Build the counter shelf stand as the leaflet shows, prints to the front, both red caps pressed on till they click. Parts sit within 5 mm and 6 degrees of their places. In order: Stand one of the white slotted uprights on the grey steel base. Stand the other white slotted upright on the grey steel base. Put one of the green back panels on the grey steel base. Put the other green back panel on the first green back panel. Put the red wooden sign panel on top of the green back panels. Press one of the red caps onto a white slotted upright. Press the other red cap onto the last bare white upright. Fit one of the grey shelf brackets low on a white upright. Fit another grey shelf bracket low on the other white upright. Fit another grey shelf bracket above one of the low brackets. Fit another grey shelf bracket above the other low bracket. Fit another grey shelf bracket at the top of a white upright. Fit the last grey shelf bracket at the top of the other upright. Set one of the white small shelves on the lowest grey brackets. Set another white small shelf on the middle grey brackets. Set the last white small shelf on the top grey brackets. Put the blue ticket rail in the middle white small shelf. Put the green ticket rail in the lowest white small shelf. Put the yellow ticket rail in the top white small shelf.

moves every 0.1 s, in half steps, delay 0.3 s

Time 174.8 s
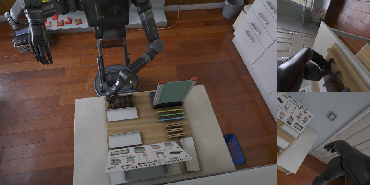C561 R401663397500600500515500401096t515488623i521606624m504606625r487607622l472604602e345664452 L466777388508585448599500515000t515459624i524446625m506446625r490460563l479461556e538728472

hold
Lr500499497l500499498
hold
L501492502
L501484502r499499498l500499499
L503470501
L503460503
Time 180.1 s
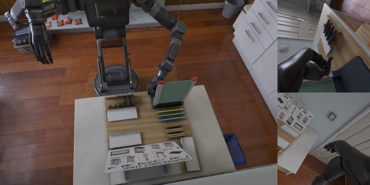C561 R401663397500600500515500401096t515488623i521606624m504606625r487607622l472604602e345664452 L536761394511581442597502523000t515459624i523445625m506447625r490457556l478459551e576713498

L502494499509502501500
L502494499511498501500
hold
L501496502
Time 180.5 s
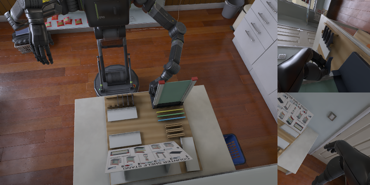C561 R401663397500600500515500401096t515488623i521606624m504606625r487607622l472604602e345664452 L537760394504584445599503512000t515459624i523445625m506447625r490457556l478459551e574713495

hold
Lt501481492i498511495
hold
L503498501498502501500
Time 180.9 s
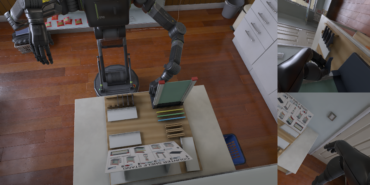C561 R401663397500600500515500401096t515488623i521606624m504606625r487607622l472604602e345664452 L537760394504585448599503513000t515458624i523445625m506446625r490457556l478459551e574712494

L502498499496504501500
L502496499
L502494499503502501500
L502496499507500502500
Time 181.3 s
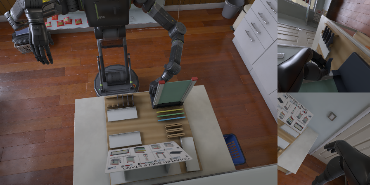C561 R401663397500600500515500401096t515488623i521606624m504606625r487607622l472604602e345664452 L537760394504585447599503512000t514459624i523446625m506446625r490457556l478459551e574712494

L499500498507500502500
L500504500504500501500
L500506500
L501506502497500499500
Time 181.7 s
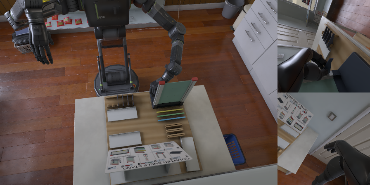C561 R401663397500600500515500401096t515488623i521606624m504606625r487607622l472604602e345664452 L538760393502586450599504511000t514459624i523446625m506446625r490457556l478459551e573712493

L499504503491500499500
L501502502491500499500
L501500502
L501500502497500499500
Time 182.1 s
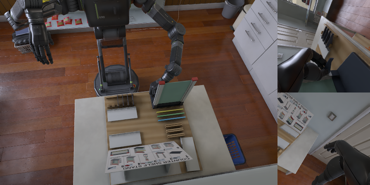C561 R401663397500600500515500401096t515488623i521606624m504606625r487607622l472604602e345664452 L537761394502586448599504511000t514459624i523446625m506446625r490457556l478459551e573713493

hold
hold
hold
hold
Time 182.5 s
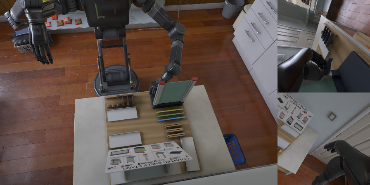C561 R401663397500600500515500401096t515488623i521606624m504606625r487607622l472604602e345664452 L537761394503584446599504511000t514459624i523446625m506446625r490457556l478459551e573713495

Lt501487496i499507498m500506497
Lt500497499i500502499m500502499
Lt500501500i500499500m500499500
Lt500501500i500498500m500499500
Lt500501500i500498500m500498500
Lt500502500i500498500m500498500
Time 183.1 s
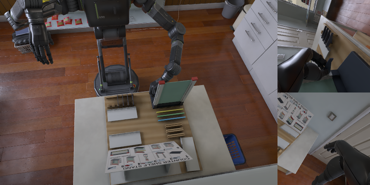C561 R401663397500600500515500401096t515488623i521606624m504606625r487607622l472604602e345664452 L538761394503584446599504511000t514460625i523445625m506445625r490457556l478459551e573713495

Lt500507500i500495500m500494500r500501502l500501501
L499496503m500496500r500504504l501502505
Lt500504500i500498500m500497500r500501505l501501504
Li500499500r500501503
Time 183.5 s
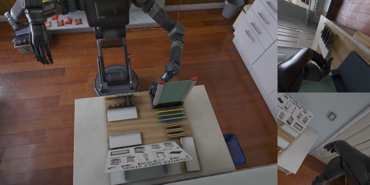C561 R401663397500600500515500401096t515488623i521606624m504606625r487607622l472604602e345664452 L538762393503584446599504511006t514463625i523442625m506442625r490457556l478459551e573713494

Lt501500500r500499504l500501504
Ll500501504
Lr500499503l500501504
Lr500500502l501500502
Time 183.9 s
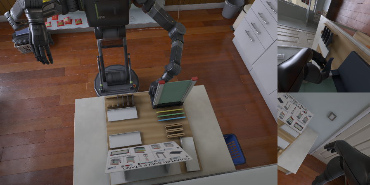C561 R401663397500600500515500401096t515488623i521606624m504606625r487607622l472604602e345664452 L538761393503584446599504511013t514467625i523439625m506439625r490459561l478460555e573713494

hold
Lr500501501
L499494504r500501501
L498488507
L499476511r500501501e512484504
L498466513
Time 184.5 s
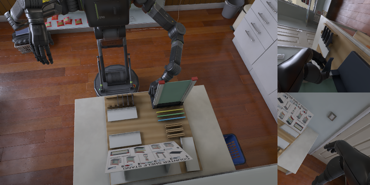C561 R401663397500600500515500401096t515488623i521606624m504606625r487607622l472604602e345664452 L538761393503584446599504511013t515467625i523439625m506439625r490459565l479461560e573713494

L499458517
L496454520
L489454518
L474462517
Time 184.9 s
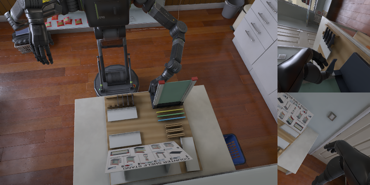C561 R401663397500600500515500401096t515488623i521606624m504606625r487607622l472604602e345664452 L537756396503584446599504511013t515467625i523439625m506439625r490460566l479461560e576710496

L451480510
L425496504502498499500
L402512497
L391520494
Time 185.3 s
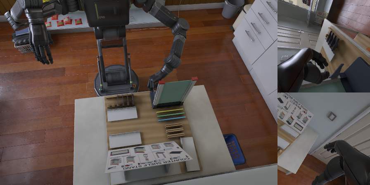C561 R401663397500600500515500401096t515488623i521606624m504606625r487607622l472604602e345664452 L533748399503584446599504511013t515467625i523439625m506439625r490460566l479461560e578707498

L384526494499498498500e464520455
L382526495
L384526494499498498500
L386526493
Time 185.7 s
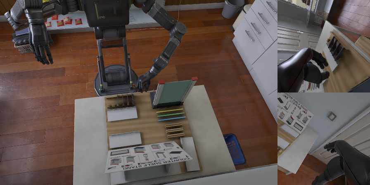C561 R401663397500600500515500401096t515488623i521606624m504606625r487607622l472604602e345664452 L512753397504585447599503512013t515467625i523439625m506439625r490460566l479461560e572711490

L391528494501498497500
L399528493
L415532490
L434536490
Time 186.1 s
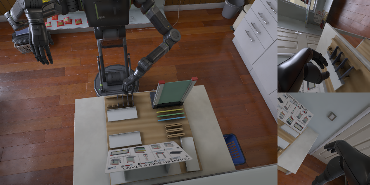C561 R401663397500600500515500401096t515488623i521606624m504606625r487607622l472604602e345664452 L489758396506585447599501514013t515467625i523439625m506439625r490460566l479461560e561717480

L459536490500498500500
L480530492
L494520494
hold
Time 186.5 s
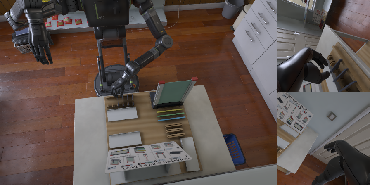C561 R401663397500600500515500401096t515488623i521606624m504606625r487607622l472604602e345664452 L474766393507585448599500514013t515467625i523439625m506439625r490460566l479461560e550722474

hold
hold
hold
hold
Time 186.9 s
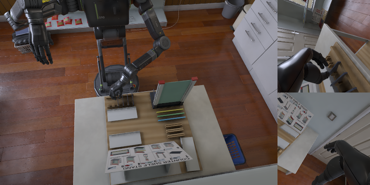C561 R401663397500600500515500401096t515488623i521606624m504606625r487607622l472604602e345664452 L473769392508585448599500515013t515467625i523439625m506439625r490460566l479461560e548724474

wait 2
L506506498
L507518496
L506530492
L505532490497500499500
L503526491
L503518495
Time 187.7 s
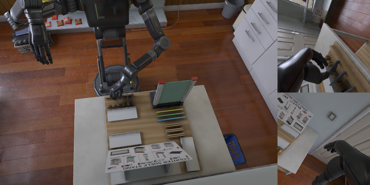C561 R401663397500600500515500401096t515488623i521606624m504606625r487607622l472604602e345664452 L474771391507585448599500515013t515467625i523439625m506439625r490460566l479461560e547724474

L501510497
hold
hold
hold
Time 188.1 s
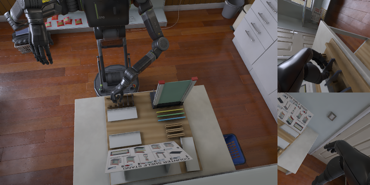C561 R401663397500600500515500401096t515488623i521606624m504606625r487607622l472604602e345664452 L474776389508584447599500515013t515467625i523439625m506439625r490460566l479461560e545725474

Lt500494500i500504500m500505500
hold
Lt500494499i500504500m500505499
Lt500494499i500505500m500506499
Lt500495500m500505500
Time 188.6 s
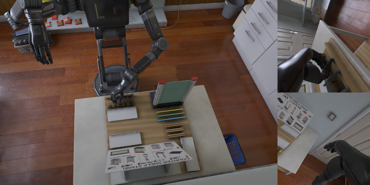C561 R401663397500600500515500401096t515488623i521606624m504606625r487607622l472604602e345664452 L474777389508584447599500515009t515465625i524441625m506442626r490460566l479461560e545726474

Lt500501500i500505500m500499500
Lt500495498i500502499m500502499
L503500501t501487495i499505498m500506497r500499498l500499498
Lt502480492i498508496m499510495r500500497l500500497
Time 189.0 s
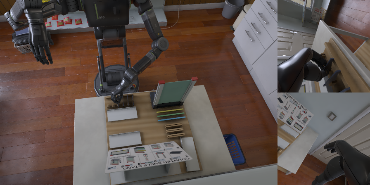C561 R401663397500600500515500401096t515488623i521606624m504606625r487607622l472604602e345664452 L474777389508584447599500515000t515461625i524445626m506446626r490460566l479461560e545726474

Lt502480492i498509496m499510495r500500497l501500497
Lr500500497l501500497
Lm500510495r500500497
Lr500500497l500500498
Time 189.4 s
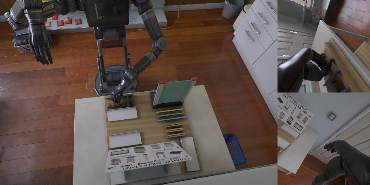C561 R401663397500600500515500401096t515488623i521606624m504606625r487607622l472604602e345664452 L474777389508584447599500515000t515459624i524446625m506446625r490460564l479461557e545726474

Lr500500497l500500498
hold
Lr500499497l500499498
L501492504
L501484504
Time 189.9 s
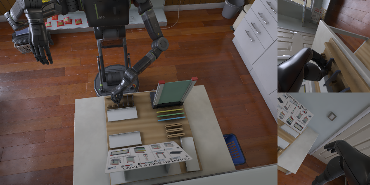C561 R401663397500600500515500401096t515488623i521606624m504606625r487607622l472604602e345664452 L474777389508584447599500515000t515459624i524446625m507446625r490460559l479461553e545726474

L503470501r499499499l500499499
L503460501
L503454501
L505454503t503481492r500499499l500499499
L512456504
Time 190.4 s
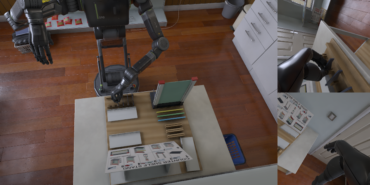C561 R401663397500600500515500401096t515488623i521606624m504606625r487607622l472604602e345664452 L474773389508584447599500515000t515459624i524446625m507446625r490459557l478459552e546724473

L525462506500496500500
L547466510500494500500
L568468515497492499500
L589468521497490499500
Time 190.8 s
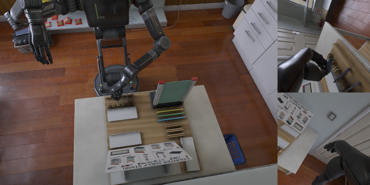C561 R401663397500600500515500401096t515488623i521606624m504606625r487607622l472604602e345664452 L476765390508584447599500515000t516459624i524446625m507446625r490458556l478458551e549721473

L602468523497488499500
L611470523499488498500
L611470523499488498500e562464549
L610468521502488499500
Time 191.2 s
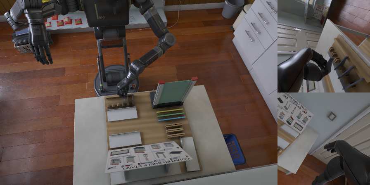C561 R401663397500600500515500401096t515488623i521606624m504606625r487607622l472604602e345664452 L490759392512584446598499521000t516459624i524446625m507446625r490458556l478458551e561718481

L608466521503490501500
L610466521503490501500
L608466521503490501500
L609468519503490501500
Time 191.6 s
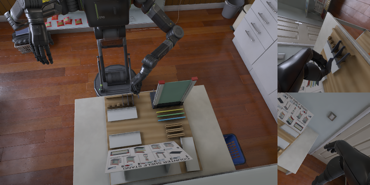C561 R401663397500600500515500401096t515488623i521606624m504606625r487607622l472604602e345664452 L510753396517583447596499528000t516459624i524446625m507446625r490458556l478458551e571712489

L612470520501490502500
L610474521498490501500
L613478522498488501500
L613482522496488499500
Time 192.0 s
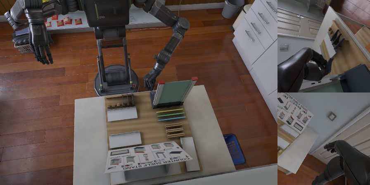C561 R401663397500600500515500401096t515488623i521606624m504606625r487607622l472604602e345664452 L535746400520584450593499536000t516459624i524446625m507446625r490458556l478458551e581703502

L612484520496488499500
L604490516494488500500
L594492511493488498500
L577496504495490497500e506486519
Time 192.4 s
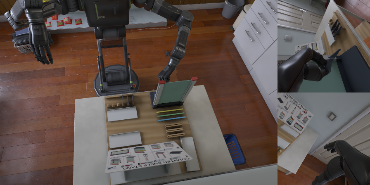C561 R401663397500600500515500401096t515488623i521606624m504606625r487607622l472604602e345664452 L558742404523583450590501543000t516459624i524446625m507446625r490458556l478458551e586698513

L563498498495492497500
L543500490
L525504487
L509504489500498500500
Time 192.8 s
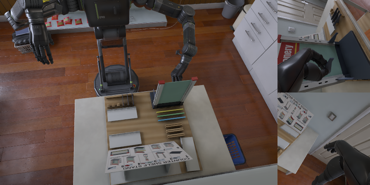C561 R401663397500600500515500401096t515488623i521606624m504606625r487607622l472604602e345664452 L576741406527581449587502549000t516459624i524446625m507446625r490458556l478458551e588696517

hold
L498496501
hold
hold
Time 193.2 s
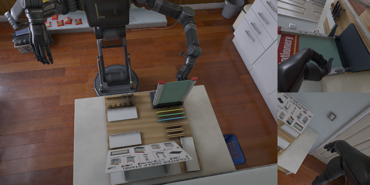C561 R401663397500600500515500401096t515488623i521606624m504606625r487607622l472604602e345664452 L582742403528581448586503551000t516459624i524446625m507446625r490458556l478458551e587697515

hold
hold
hold
L496496501
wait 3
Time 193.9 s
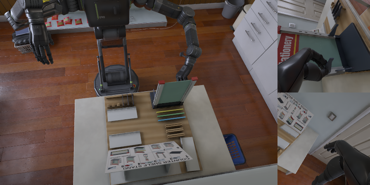C561 R401663397500600500515500401096t515488623i521606624m504606625r487607622l472604602e345664452 L582742403529581448586502551000t516459624i524446625m507446625r490458556l478458551e587697515

L496494495497506499500
L496492489497508499500
L494492489497506499500
L491494492
L490496495
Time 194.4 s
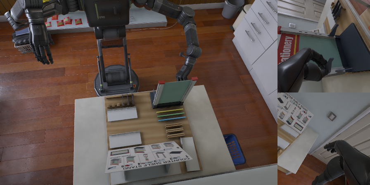C561 R401663397500600500515500401096t515488623i521606624m504606625r487607622l472604602e345664452 L581742402528580447587503549000t516459624i524446625m507446625r490458556l478458551e586698514

L491498497500502500500
L498500501500514500500
L506498504500528500500
L513500506500536500500
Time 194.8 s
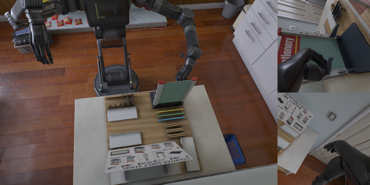C561 R401663397500600500515500401096t515488623i521606624m504606625r487607622l472604602e345664452 L580741400527580446588503548000t516459624i524446625m507447625r490458556l478458551e586698512

L515498508500536500500
L516498505502536499500
L516496503502534499500
L509494501504524501500
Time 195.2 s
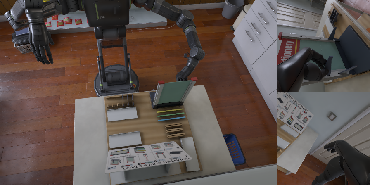C561 R401663397500600500515500401096t515488623i521606624m504606625r487607622l472604602e345664452 L581742401516580442595503530000t516459624i525445625m507447625r490458556l478458551e584701508

L504492501507510502500
L502492499511502501500
L503492501511500501500
L500494500508498499500
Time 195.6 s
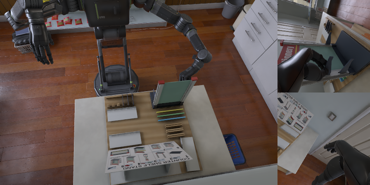C561 R401663397500600500515500401096t515488623i521606624m504606625r487607622l472604602e345664452 L583741401505580441599503512000t516459624i525445625m507447625r490458556l478458551e582701502

hold
L499498503
hold
hold
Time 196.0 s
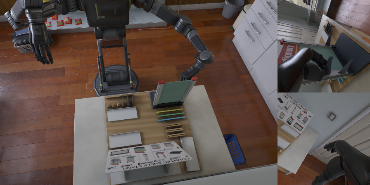C561 R401663397500600500515500401096t515488623i521606624m504606625r487607622l472604602e345664452 L584740401504584446599503511000t516459624i525445625m507447625r490458556l478458551e581700498

hold
L504498499501508504500
L508496497503514508500
L503494495504510507500
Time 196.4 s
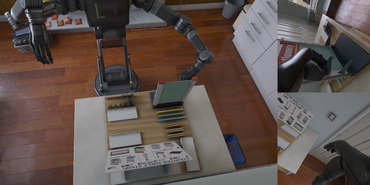C561 R401663397500600500515500401096t515488623i521606624m504606625r487607622l472604602e345664452 L584741401504584447599502512000t516459624i525445625m507447625r490458556l478458551e581700498

L499494498507504502500
L498498501506500500500i497510496m499510494r500499500
L499502503504500501500
L498506501
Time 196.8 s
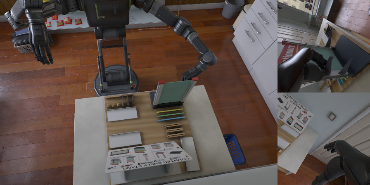C561 R401663397500600500515500401096t515488623i521606624m504606625r487607622l472604602e345664452 L585740400498586449600506505000t516459624i525445625m507447625r490458556l478458551e578699491

L498504501
L499504503496500499500
L497502505491500499500
L499500504491500499500
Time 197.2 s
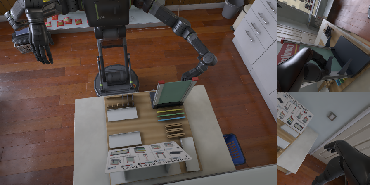C561 R401663397500600500515500401096t515488623i521606624m504606625r487607622l472604602e345664452 L585741400497587451600506506000t516459624i524445625m507447625r490457556l478458551e577699490

hold
hold
hold
hold
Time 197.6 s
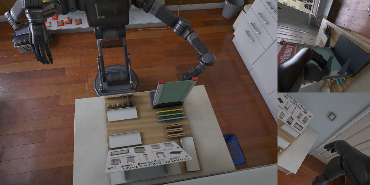C561 R401663397500600500515500401096t515488623i521606624m504606625r487607622l472604602e345664452 L585742400498585447600506505000t516459624i524445625m507447625r490457556l478458551e578700492

hold
L499498503t502485494i498508497m498508496
Lt501494498i499503499m499503499
Lt500501500i500499500m501500500
Lt500501500i500499500m501499500
Lt500502500i500498500m500498500
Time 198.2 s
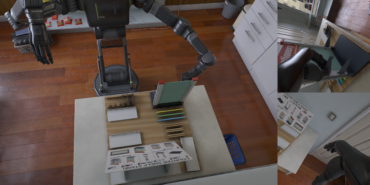C561 R401663397500600500515500401096t515488623i521606624m504606625r487607622l472604602e345664452 L585742400498585447600506505000t516459624i524445625m507447625r490457556l478458551e578700492

Lt500502500i500498500m500498500
Lt500505500i500495500m500494500r500500501l500500501
Lt499505500i500497500m500495500r500503503l500502504
Li500498500m499496500r500502506l500501503
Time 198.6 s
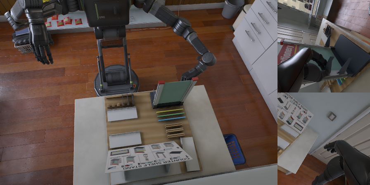C561 R401663397500600500515500401096t515488623i521606624m504606625r487607622l472604602e345664452 L585742400498585447600506505003t516462624i524443625m507444625r490457556l478458551e578700492

Lt499502500m499499500r500501504l500501504
Lr500500502l500500503
Lr500500502l500500503
Ll501502503
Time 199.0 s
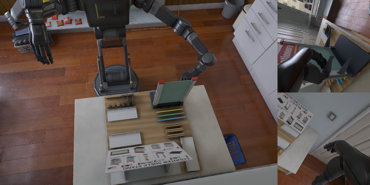C561 R401663397500600500515500401096t515488623i521606624m504606625r487607622l472604602e345664452 L585742400498585447600506505012t515466624i524440625m507439625r490459561l478459554e578700492

Lr500500502l501501503
Lr500500502l501501502
Lr500500502
L497494503r500500502
L497488505
L497478509
L498468513
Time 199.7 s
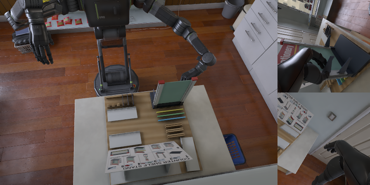C561 R401663397500600500515500401096t515488623i521606624m504606625r487607622l472604602e345664452 L585742400498585447600506505013t515467624i524440625m507439625r490459565l479461559e578700493

L496460518e516482522
L496454520
L490456520
L476470516499500498500
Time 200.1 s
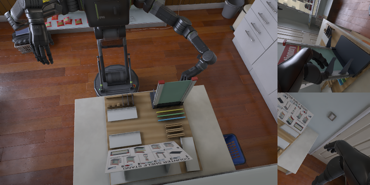C561 R401663397500600500515500401096t515488623i521606624m504606625r487607622l472604602e345664452 L584738402498585447600506505013t515467624i524440625m507439625r490459566l479461559e580698496

L456488512
L435504507497498497500
L417520504496498495500
L402532503494498494500
